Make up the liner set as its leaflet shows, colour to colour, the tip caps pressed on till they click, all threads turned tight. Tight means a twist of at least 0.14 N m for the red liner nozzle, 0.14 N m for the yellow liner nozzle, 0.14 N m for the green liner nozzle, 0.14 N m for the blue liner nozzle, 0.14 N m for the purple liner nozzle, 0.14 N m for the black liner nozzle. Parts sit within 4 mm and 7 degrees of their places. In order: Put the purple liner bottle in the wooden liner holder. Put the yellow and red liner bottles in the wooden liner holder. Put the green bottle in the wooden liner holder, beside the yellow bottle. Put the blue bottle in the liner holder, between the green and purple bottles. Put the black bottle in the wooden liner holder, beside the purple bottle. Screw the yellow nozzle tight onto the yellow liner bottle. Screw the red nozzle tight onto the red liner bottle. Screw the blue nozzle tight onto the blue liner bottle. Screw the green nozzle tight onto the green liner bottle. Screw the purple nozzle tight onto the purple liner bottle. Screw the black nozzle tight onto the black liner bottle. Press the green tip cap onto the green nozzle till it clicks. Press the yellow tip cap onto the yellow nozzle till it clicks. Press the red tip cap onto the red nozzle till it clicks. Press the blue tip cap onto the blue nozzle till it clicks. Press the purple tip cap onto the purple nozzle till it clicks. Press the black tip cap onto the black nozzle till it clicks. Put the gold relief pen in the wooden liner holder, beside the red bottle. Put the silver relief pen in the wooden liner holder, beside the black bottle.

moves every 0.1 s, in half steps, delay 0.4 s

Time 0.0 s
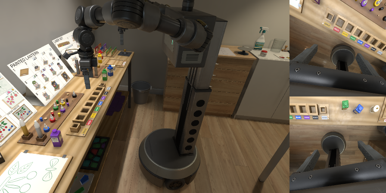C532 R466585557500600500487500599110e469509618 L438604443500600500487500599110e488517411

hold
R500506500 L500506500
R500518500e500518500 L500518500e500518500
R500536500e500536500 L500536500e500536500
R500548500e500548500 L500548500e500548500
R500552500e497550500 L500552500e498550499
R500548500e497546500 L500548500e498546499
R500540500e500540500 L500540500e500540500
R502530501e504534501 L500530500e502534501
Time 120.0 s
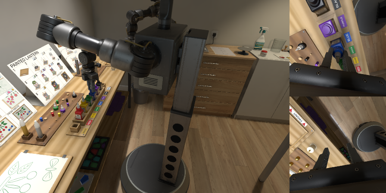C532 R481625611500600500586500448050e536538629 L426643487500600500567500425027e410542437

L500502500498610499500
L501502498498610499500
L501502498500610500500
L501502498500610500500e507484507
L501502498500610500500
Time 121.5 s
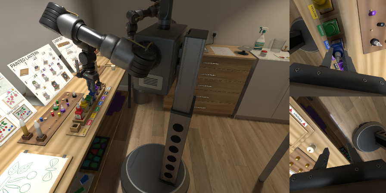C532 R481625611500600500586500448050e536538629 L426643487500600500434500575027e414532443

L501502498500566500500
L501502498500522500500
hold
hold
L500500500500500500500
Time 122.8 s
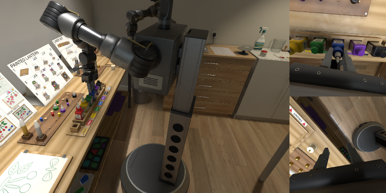C532 R481625611500600500586500448050e536538629 L426643487499600500527500596027e414532443

L501500498500440500500
L501500498501406498500
L500500500501392498500
L498500499500390500500e495512494
L498500499500390500500
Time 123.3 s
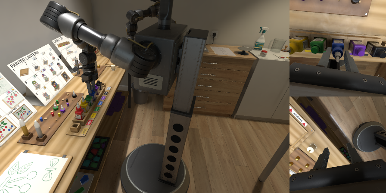C532 R481625611500600500586500448050e536538629 L426643487499600500523500597037e414532443

L502500501500390500500
L502500501500390500500
L500500500500390500500e497508498
L500500497500390500500
L500500500500392500500
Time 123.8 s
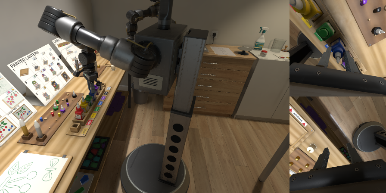C532 R481625611500600500586500448050e536538629 L426643487500600500426500568037e411537440

L500500500500390500500
L500500500500390500500
L501500498500390500500e496510495
L500500500500388500500
L500500500499390502500
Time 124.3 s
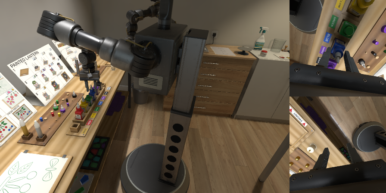C532 R481625611500600500586500448050e536538629 L426643487500600500404500473037e410541438

L501500498499390502500
L500500500500388500500
L500500500500390500500e496510495
L501500498500388500500
L501500498500388500500
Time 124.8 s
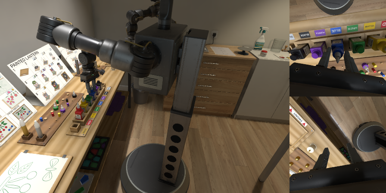C532 R481625611500600500586500448050e536538629 L426643487500600500473500404037e409545437

L500500500500390500500
L500500500500390500500e498510499
L500500500500390500500e500502500
L500500500500388500500e502488501
L500500500500390500500
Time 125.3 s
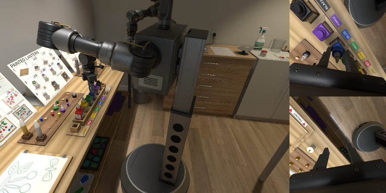C532 R481625611500600500586500448050e536538629 L426643487500600500569500427037e408549435

L500498500500390500500e498502496
L500500500500390500500
L500500500500406500500
L500500500500448500500
L500500500500484500500
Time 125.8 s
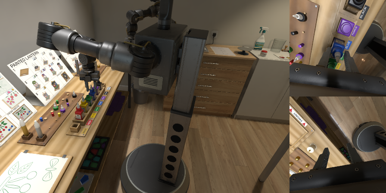C532 R481625611500600500586500448050e536538629 L426643487500600500598500521037e408549435

hold
L501500498500500500478
hold
hold
L500500500
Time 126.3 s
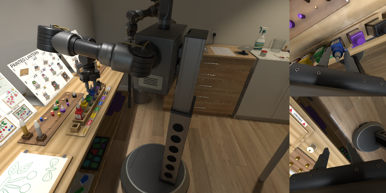C532 R481625611500600500586500448050e536538629 L426643487500600500573500568037e407551435

L500500500500518500500
L500500500500560500500e502486501
L500500500500596500500
L501500498500610500500
L501500498500610500500
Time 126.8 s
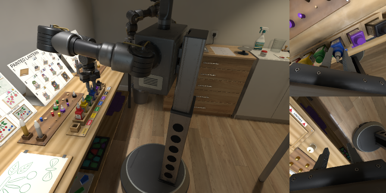C532 R481625611500600500586500448050e536538629 L426643487500600500574500567027e407551435

L502500501500612500500e504480505
L502500501500612500500
L503500500500612500500
L503500500498610499500
L503500500498612499500e504484505
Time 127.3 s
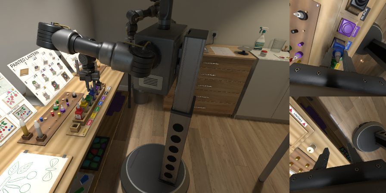C532 R481625611500600500586500448050e536538629 L426643487500600500599500484027e408547436

L501500498498612499500
L501500498500612500500
L501500498501612498500e507486507
L501500498498610499500
L501500498498612499500
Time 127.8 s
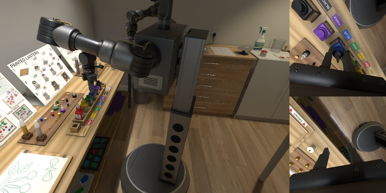C532 R481625611500600500586500448050e536538629 L426643487499600500537500407027e409543437

L501500498500612500500
L500500500500612500500e507484507
L500500500500612500500
L500500500500612500500
L501500498498612499500e507484510
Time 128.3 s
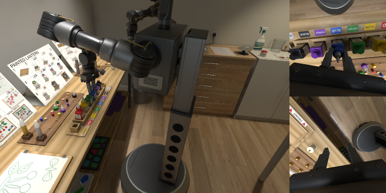C532 R481625612500600500586500448050e536538629 L426644487500600500439500421027e411539439

L501500498498612499500
L501500498498612499500
L501500498500614500500e509484509
L501500498500612497500e503494502
L501500498498612499500e497506498
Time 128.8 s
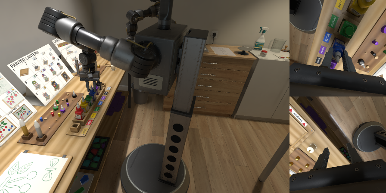C532 R481625611500600500586500448050e536538629 L426644487499600500401499512027e413535441

L501500498498610499500
L500500500500614500500
L500500500500614500500
L500500500498592499510
L501500498498552499500
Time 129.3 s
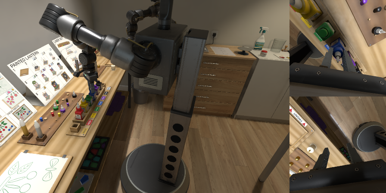C532 R481625611500600500586500448050e536538629 L426644487499600500459500591027e413534442

hold
hold
L500500500500482500500e502496501
L500500500500444500500
L500500500500412500500
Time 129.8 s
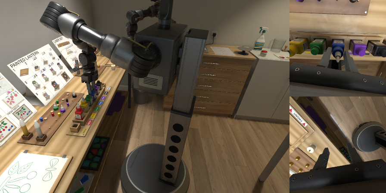C532 R481625612500600500586500448050e536538629 L426644487500600500533500595037e414532443

L500500500500398500500
L500500500500398500500e495512494
L500500500500398500500
L500500500500396500500
L500500500500398500500
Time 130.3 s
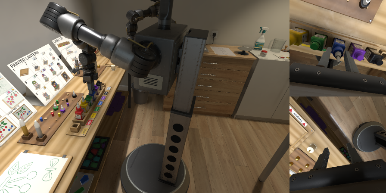C532 R481625612500600500586500448050e536538629 L426644487500600500488500599037e413534442

L500500500502398501500e495510494
L501500498500400500500
L501500498500414500500
L500500500500452500500
hold
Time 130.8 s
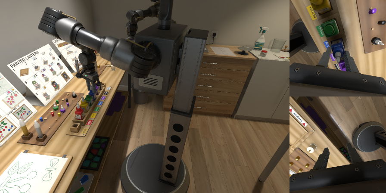C532 R481625611500600500586500448050e536538629 L426644487500600500412500548037e411538440

hold
L501500498500500500478
hold
hold
hold
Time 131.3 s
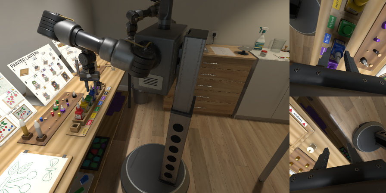C532 R481625611500600500586500448050e536538629 L426644487500600500400500500037e411539439

hold
hold
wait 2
L500500500500514500500
L500500500500550500500
L500500500500580500500e507486510
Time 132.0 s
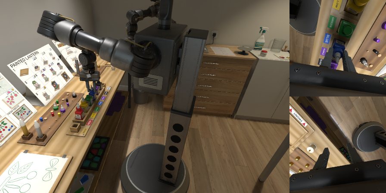C532 R481625611500600500586500448050e536538629 L426644487500600500400500500027e411539439

L500500500500590500500
L500500500500592500500
L500500500500592500500
L502500501500580500500
L503500500500544500500
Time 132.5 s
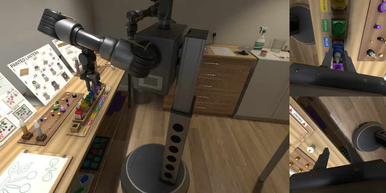C532 R481625611500600500586500448050e536538629 L426644487500600500412500548027e412537440

hold
hold
L503500500501530498500
L503500500501558498500e505488504
L503500500501562498500
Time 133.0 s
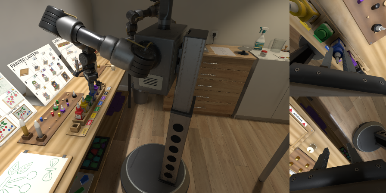C532 R481625611500600500586500448050e536538629 L426644487499600499448500586027e412536442

L503500500500550500500
L501500498500530500500
L500500497498512499500
hold
L500500497500502500500
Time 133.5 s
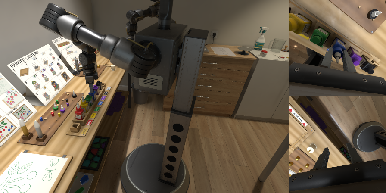C532 R481625612500600500586500448050e536538629 L426644487499600500485500599028e413534442

hold
hold
L501500498500500500511
hold
hold
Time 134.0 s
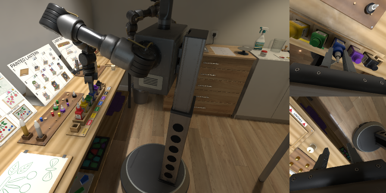C532 R481625612500600500586500448050e536538629 L426644487500600500489499599027e413534442

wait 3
L500494500500498500500
L500474500500478500500
L496450499500452500500
L483434493500424500500
L463434483500404500503
